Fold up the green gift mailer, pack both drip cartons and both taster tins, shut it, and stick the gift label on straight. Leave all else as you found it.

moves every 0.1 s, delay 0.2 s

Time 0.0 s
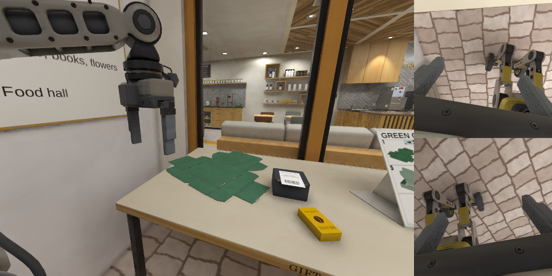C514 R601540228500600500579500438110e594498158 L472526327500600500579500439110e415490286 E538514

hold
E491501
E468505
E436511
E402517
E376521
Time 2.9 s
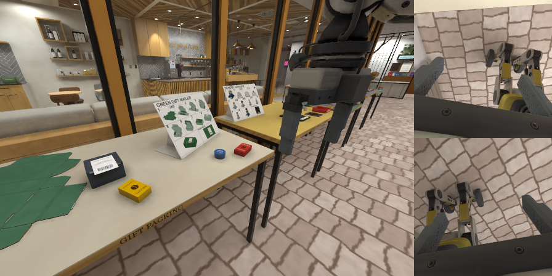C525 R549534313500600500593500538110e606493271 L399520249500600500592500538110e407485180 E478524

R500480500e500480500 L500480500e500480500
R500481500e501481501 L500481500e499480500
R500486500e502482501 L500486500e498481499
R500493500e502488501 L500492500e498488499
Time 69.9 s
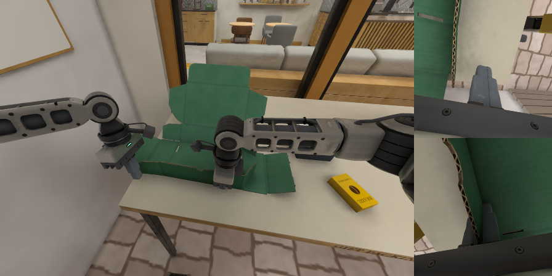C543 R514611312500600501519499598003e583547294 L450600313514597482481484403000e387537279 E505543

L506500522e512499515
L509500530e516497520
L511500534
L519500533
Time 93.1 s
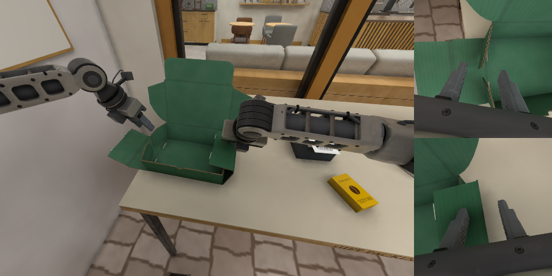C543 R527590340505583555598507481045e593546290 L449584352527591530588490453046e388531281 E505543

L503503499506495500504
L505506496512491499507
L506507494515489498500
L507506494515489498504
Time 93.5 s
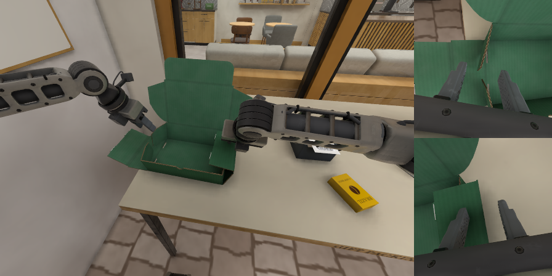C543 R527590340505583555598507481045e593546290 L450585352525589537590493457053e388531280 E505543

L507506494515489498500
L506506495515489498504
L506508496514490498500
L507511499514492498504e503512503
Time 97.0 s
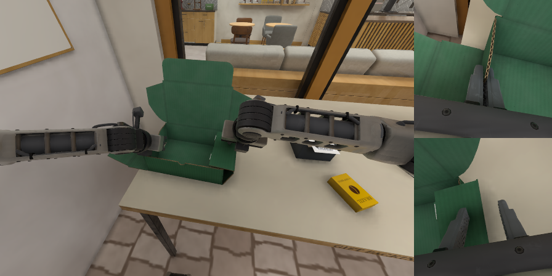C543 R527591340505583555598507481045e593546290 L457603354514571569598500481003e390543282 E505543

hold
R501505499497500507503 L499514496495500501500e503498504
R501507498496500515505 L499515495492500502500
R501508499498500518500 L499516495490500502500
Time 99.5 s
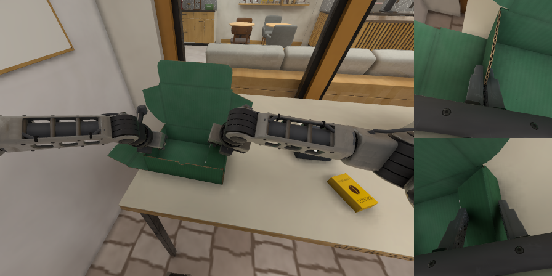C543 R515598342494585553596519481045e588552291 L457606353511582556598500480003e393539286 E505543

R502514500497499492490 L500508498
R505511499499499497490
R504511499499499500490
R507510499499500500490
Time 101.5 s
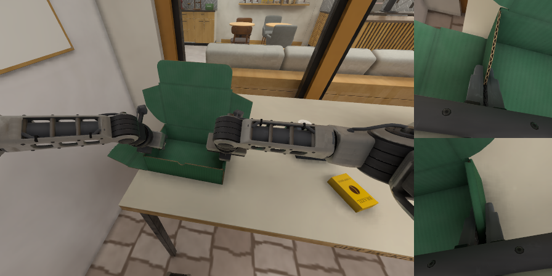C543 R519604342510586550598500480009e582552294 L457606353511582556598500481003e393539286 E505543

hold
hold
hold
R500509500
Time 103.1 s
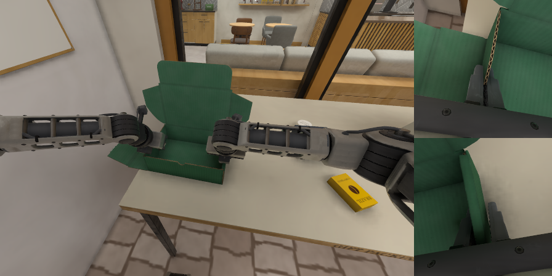C543 R519608342512587547598497479017e581553294 L457606353511582556598500481003e393539286 E505543

R505516500500506489508
R504517501501506490500
R503518501501506491500
hold
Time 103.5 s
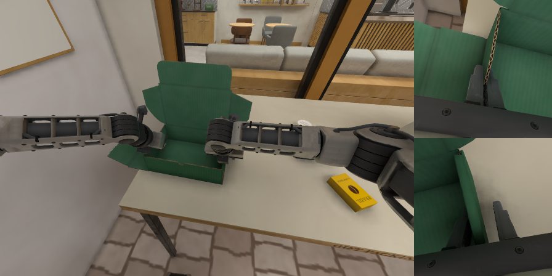C543 R521608341522587544596489475031e577553295 L457606353511582556598500481003e393539286 E505543

hold
hold
R498514502504500500490
R496509503505497505479
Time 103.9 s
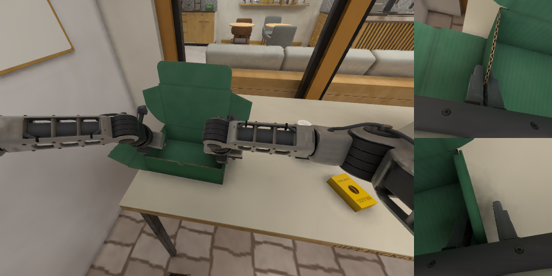C543 R521609341525587542595485473031e575553296 L457606353511582556598500481003e393539286 E505543

R495504503505495508500 L500505499
R499500502505495507500 L501503499
R506499502504496504496 L507503498
R515500500 L515502495498499500500
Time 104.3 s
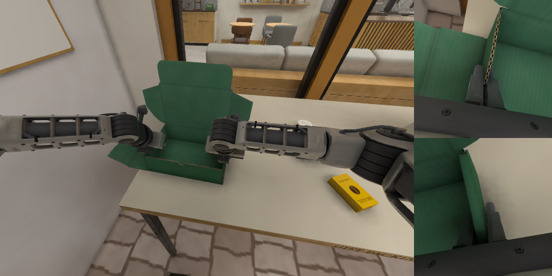C543 R519608341512588546598498478011e580553294 L457606352511582556598500480003e393539286 E505543

R524501499503498500500 L524502493498498500500
R530501498503497500500e530495487 L530503490498498500500
R533501497502496500500e531493485 L532503489499498500500
R532501497e530493484 L531502489499497500500
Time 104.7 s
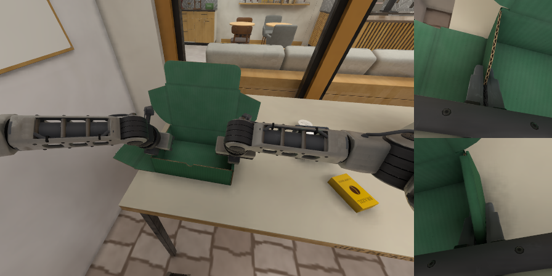C543 R527607340509587548598500482009e588553291 L465606350510582556598500483003e396540288 E505543

R525501498502498500500e523497486 L525502492
R517501499502498500496 L517502494499499500500
R508501500501499500508 L508502497
hold
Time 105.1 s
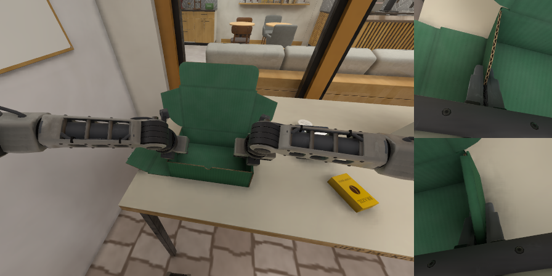C543 R538607339507587548599500485009e599550285 L476606347508582556599500486003e404542295 E505543

hold
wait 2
R500506501 L501502499499500500518
R500510501 L500499498500500500530
L497482491504500500500e492491496
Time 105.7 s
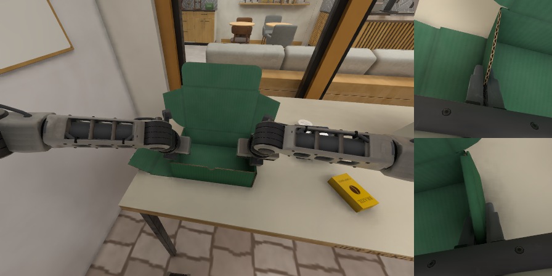C543 R540607339507587548599500486009e601550284 L477606346508582556599500486003e406543296 E505543

L493464484508500499507e484484491
R501510500 L491462483508503500500
L492470487505507502500
L493483493501511504500
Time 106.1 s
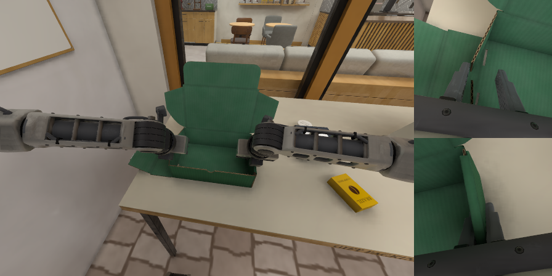C543 R539608339507587549599500486009e601550284 L476596341509578562599500486040e403540295 E505543

L493493497497514506500
L492498500495516507500
L493499500494516507503
L493500500494516507500
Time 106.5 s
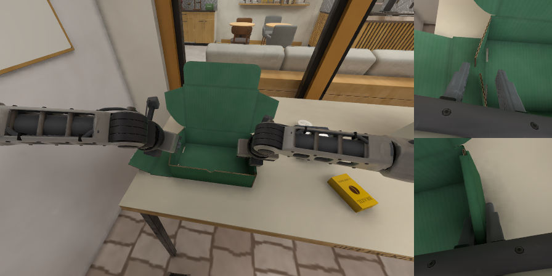C543 R540608339507587549599500486009e601550284 L472590338515578560595507469040e396535289 E505543

L493500500494516507500
L492500501494517507500
L492499501495517508500
L492499500495516508500
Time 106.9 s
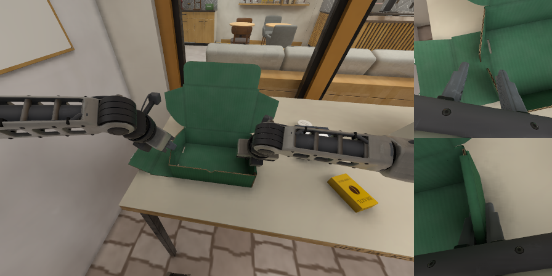C543 R540608339507587549599500486009e601550284 L469589338519585549583512446043e392531286 E505543

L493499500494516508503e499491499
L494500501494517507500e503491502
L495500502494517507500
L496501503495516507500
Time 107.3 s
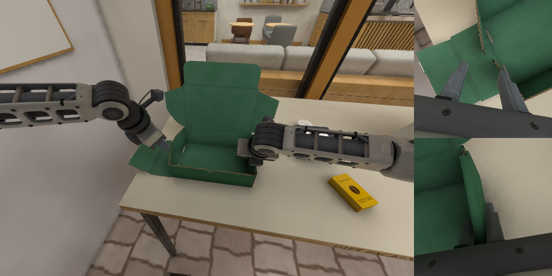C543 R540607339507587549599500486009e601550284 L466588337520591537566516426046e391528285 E505543

L497501504495516508503
L498501504494517508500
L498501504494517507500
L498501505495516507500
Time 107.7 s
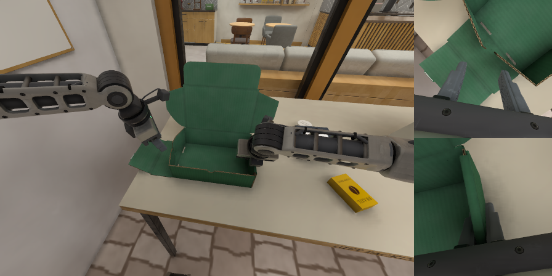C543 R540608339507587549599500486009e601550284 L464589338517595525544515412049e393526287 E505543

L498501505495516507504
L498501505495517508500
L498501505494517508500
L498501505494516507500
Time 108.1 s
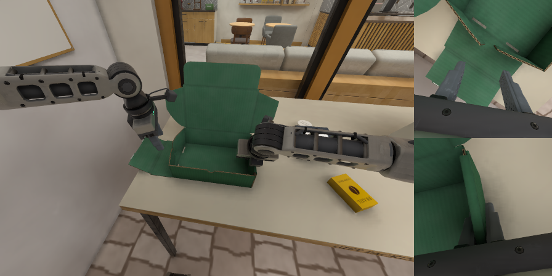C543 R540608339507587549599500486009e601550284 L463589340512598513520511403053e398525291 E505543

L498502505495516507500
L498509505496514506500e513500509
L499519504496511505508e513504509
L506529502498506503500e513509509
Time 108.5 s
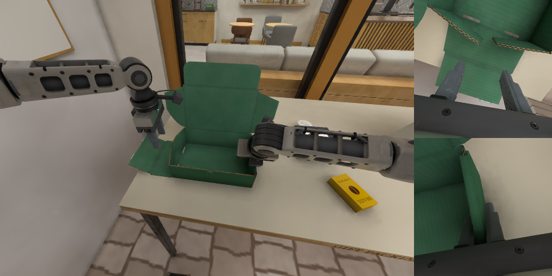C543 R540608339507587549599500486009e601550284 L462589342504600503494504400053e404525295 E505543

L516535499499502501519
L531530497
L544521495500499500530
L551516494
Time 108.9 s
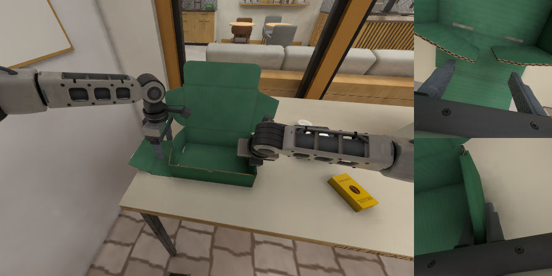C543 R540608339507587549599500486009e601550284 L467601342500600500487500401080e410528299 E505543

L550516493e538506514
L541513494e532504510
L526507496
L512503498
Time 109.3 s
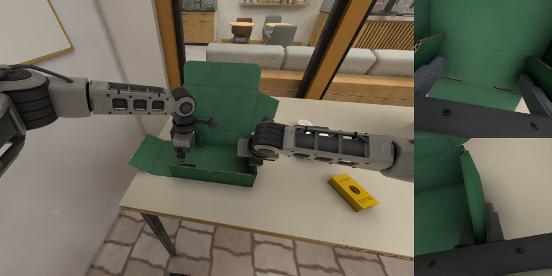C543 R540607339507587549599500486009e601550284 L487608339500600500487500401110e424532306 E505543

hold
hold
L500501501
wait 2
L497499501500500500490
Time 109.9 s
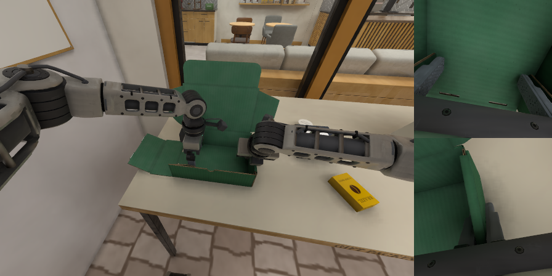C543 R540607339507587549599500486009e601550284 L492609338500600500487500401110e430533308 E505543

L482492504500500500490
L465483507500500500490
L455480508500500500490
L455482507500498499460
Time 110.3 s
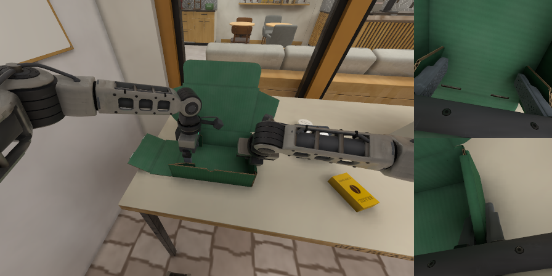C543 R539607339507587549599500486009e601550284 L486606339500600500487501401090e427532307 E505543

L464484506501493498460e468491485
L474485505501488496460e474491486
L480487504502484494474e478493487
L482488503502483494472
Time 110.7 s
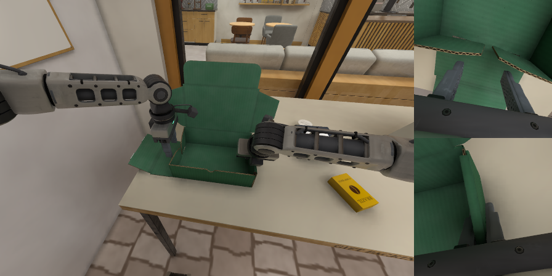C543 R540608339507587549599500486009e601551284 L470599342503600502494502400049e412529301 E505543

L484486504502483494500
L484486504502482494491
L484488504502482493500
L483490504502483493497
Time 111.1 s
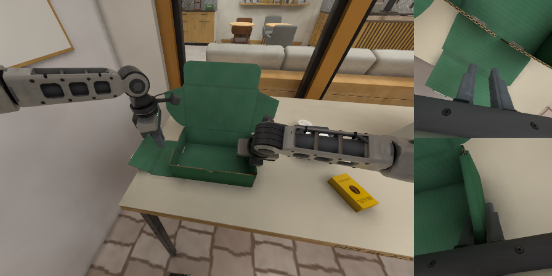C543 R540608339507587549599500486009e601550284 L462593343511599507520505402011e402526294 E505543

L482493504502483494500
L481497505502482494500
L480501505502483493500
L479504505501483493500
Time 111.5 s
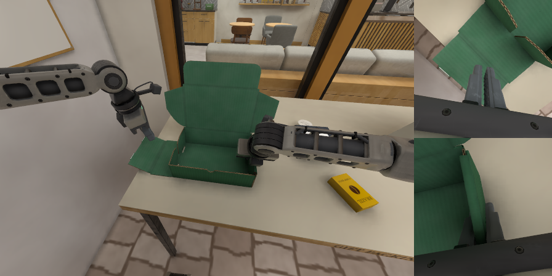C543 R540608339507587549599500486009e601550284 L454588344518597515545505411006e394526287 E505543

L478505505502483494500
L479505505502482494494
L479505505502482493500
L478506505502483493500
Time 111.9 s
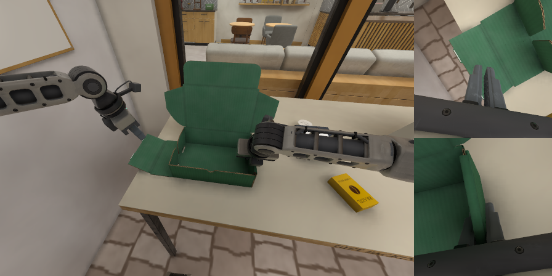C543 R540608339507587549599500486009e601550284 L445590346523595523567502426006e387529280 E505543

L480507505502483494500e491501485
L483509504502482494500
L488513504502482494500
L493518503502483493500
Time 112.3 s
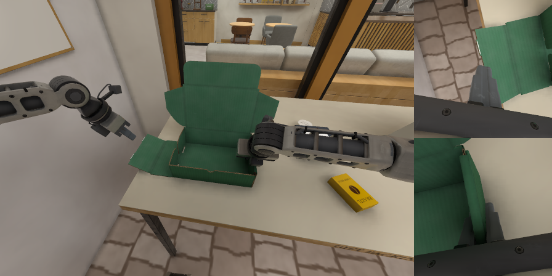C543 R540608339507587548599500486009e601550284 L436592348525591532584496446000e383530273 E505543

L497521502502483493500
L499523502502483494500
L500524502503482494500
L501522502502484494500
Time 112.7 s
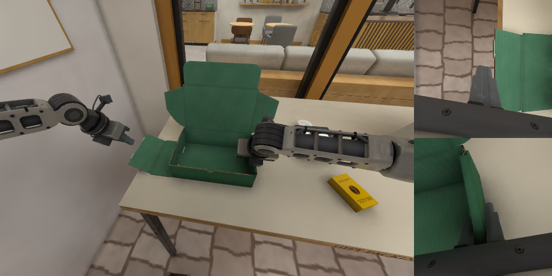C543 R540608339507587548599500486009e601550284 L433600349524588541594489469000e381533269 E505543

L500514501501490496500
hold
L500501500
hold
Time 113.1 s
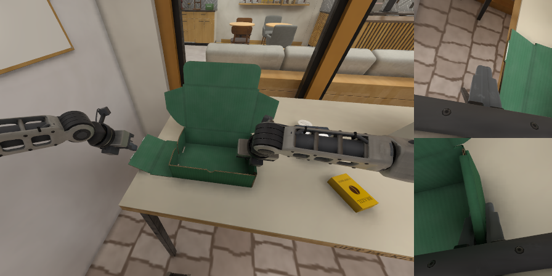C543 R540608339507587548599500486009e601550284 L433607349522585548598483487000e381536269 E505543

L501501501
L507503502500500498500
L514502503499500496500
L521490503499500495500
L526477502499500493500
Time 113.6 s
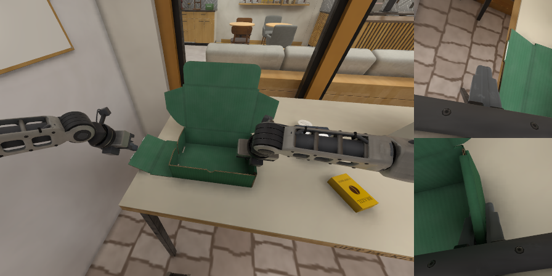C543 R540608339507587548599500486009e601550284 L434608349523585548597482487000e381536269 E505543

L528477501499501491500
L528485501498501490500e503496506
L527492503498500491500e505497509
L525499503499500494500e507499512
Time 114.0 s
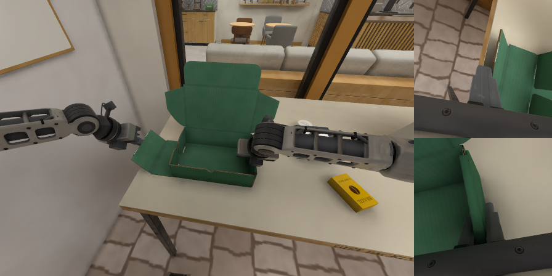C543 R540608339507587548599500485009e601550284 L444601350531583547595472487000e382535272 E505543

L516511504500500497500
R499509501 L508521505
L501527503
L501523501
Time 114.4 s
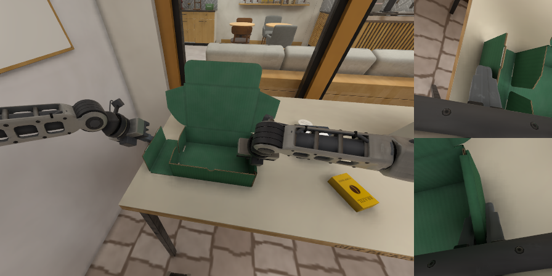C543 R540607339507587548599500485009e601550284 L453599351538580546592463487000e384534276 E505543

L503505500
L507485499500501502510
L510473499500500504507
L513472498501500506510
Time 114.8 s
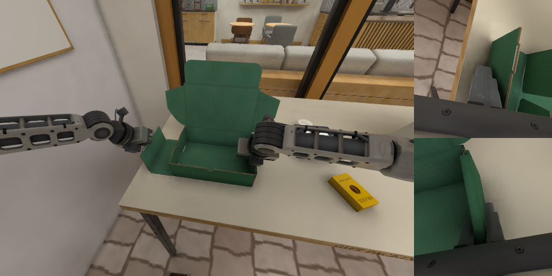C543 R540607339507587548599500485009e601550284 L453606352538580546592463487000e386537277 E505543

L516473498501501508500
L518476498501501509530
L519480498501500510500
L518484499502500511520
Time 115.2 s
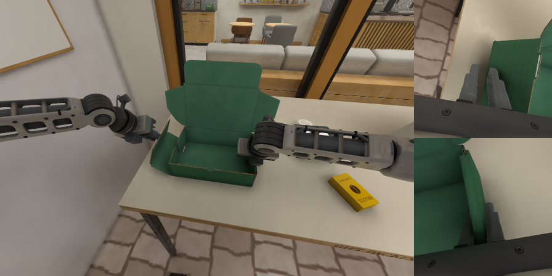C543 R540607339507587548599500485009e601550284 L458594351531583547595471487015e387533279 E505543

L518488499502500512500
L517492499502500511500e521488520
L511496499502500507500
L504499500
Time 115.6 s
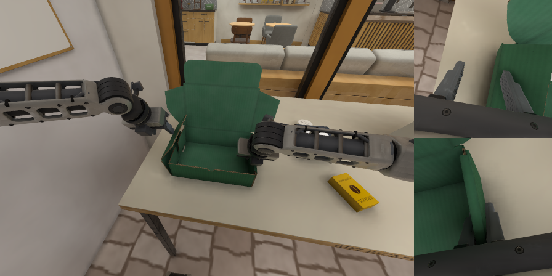C543 R540607339507587548599500485009e601550284 L465587350518586548598487486055e394529287 E505543

hold
hold
hold
hold
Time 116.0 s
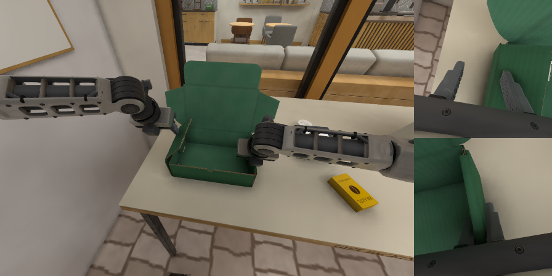C543 R540608339507587548599500485009e601550284 L468586349513586550599493486055e397527290 E505543

L501502502499500500500
hold
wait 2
L509501502501500504515
L518502502501500507519
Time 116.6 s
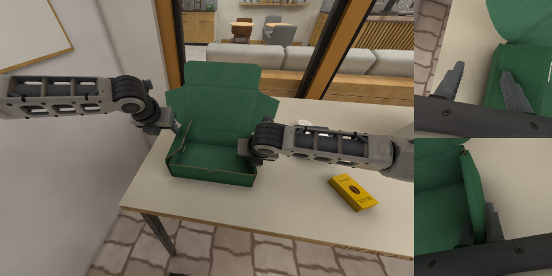C543 R540608339507587548599500485009e601550284 L468586349513586549599493486055e398527291 E505543

L521506501501500505500
L520511499500500502494
L519517497
L518522497500500500488
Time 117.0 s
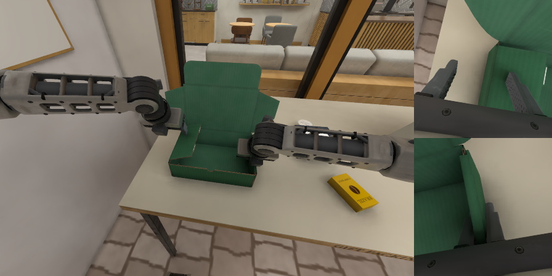C543 R540608339507587548599500485009e601550284 L474587350507586550599500486073e404526296 E505543

L514525498
L509525499499501500491
L504521500e508507504
L499518501500500500489
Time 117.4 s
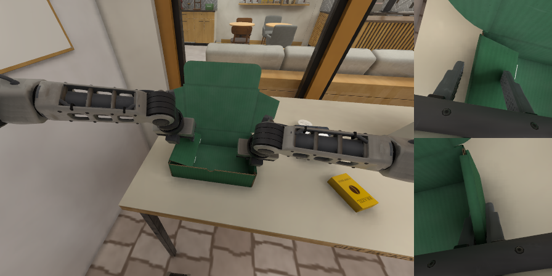C543 R540608339507587548599500485009e601550284 L481594348507586551599500486056e410531300 E505543

L497515502
L498516500499500500490
L496512501499500500486
L496512500499500500490
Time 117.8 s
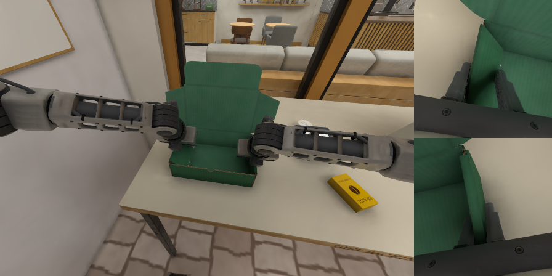C543 R540608339507587549599500485010e601550284 L481602349507586551599500486037e411534301 E505543

L495511501499500501490
L495509501499500501490
L496507500499500500491
L498506500499500500492
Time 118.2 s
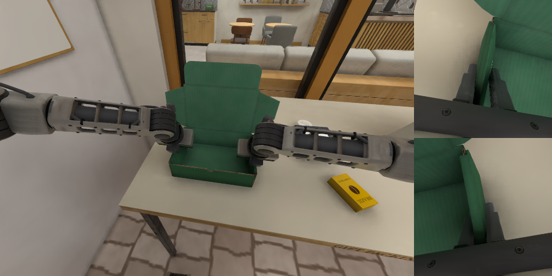C543 R540608339507587548599500485010e601550284 L479604349507586551599500486019e410535300 E505543

hold
hold
hold
hold
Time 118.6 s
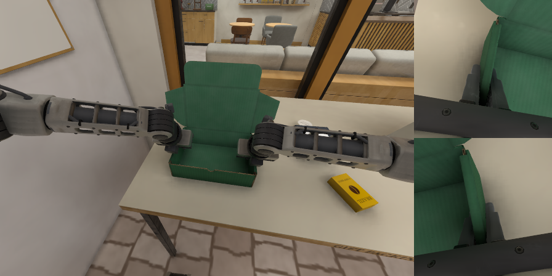C543 R540608339507587548599500485010e601550284 L478604349508586551599500485010e409535299 E505543

hold
hold
hold
hold
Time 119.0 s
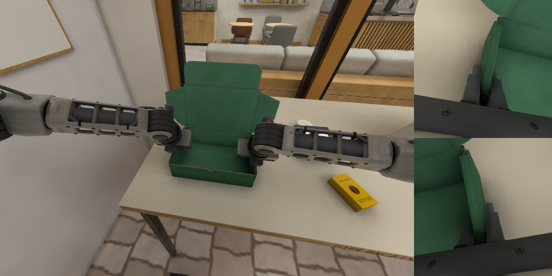C543 R540608339507587548599500485010e601550284 L478604349508586551599500485009e409535299 E505543

hold
hold
L501504500499500500496
L501506500
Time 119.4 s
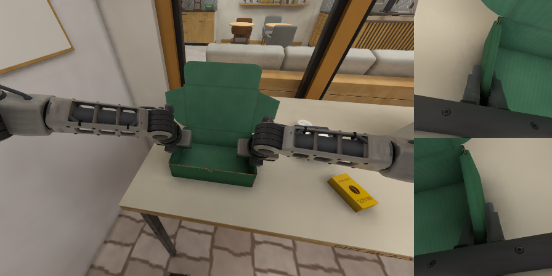C543 R540608339507587548599500485010e601550284 L478604349507586551599500485009e409535299 E505543

L501510500
L501515500499500500508
L501520500
L501520500
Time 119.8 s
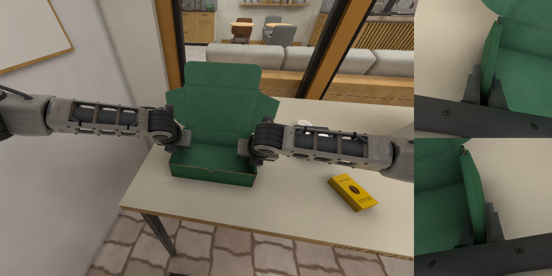C543 R540608340507587548599500485010e601550284 L478604350507586551599500485009e409535299 E505543

L501518500
L501518500
L501517501
L501516501501499501506
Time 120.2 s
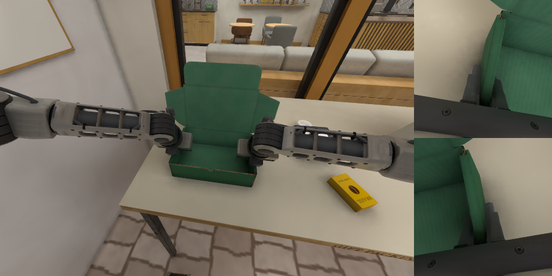C543 R540608340507587548599500485010e601550284 L478607350507586550599500485010e410537300 E505543

L499515502502498503500
L498515502502497505510
L498515502502496506500
L497515502503495507500
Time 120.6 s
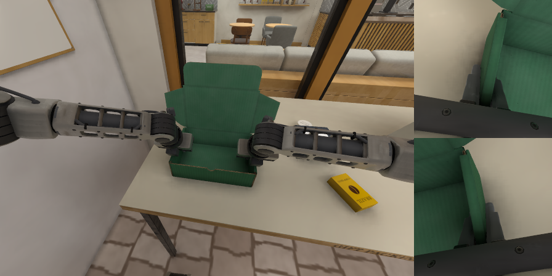C543 R540608340507587548599500485010e601550284 L478608349507587549599501486010e410537300 E505543

L497515502503494508500e517505508
L498516502503493509511e519504509
L497517502504493509500
L499517502504495508500
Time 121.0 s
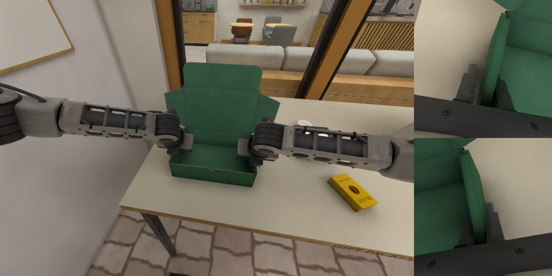C543 R540608340507587548599500485010e601550284 L476608350498587550599508489021e413537302 E505543

hold
hold
hold
R499498501501499500528 L503508501502499499507
